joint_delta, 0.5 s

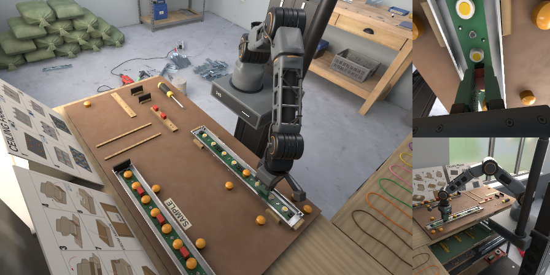R joints -51 48 84 0 49 -39, 394 414 57, 0 1 -100, 100 0 0, 13. Torso joints 540. Base. Camera 850 581 680, -50 -50 -71, -77 64 9

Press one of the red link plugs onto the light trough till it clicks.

R500499500499503501515 B500500500
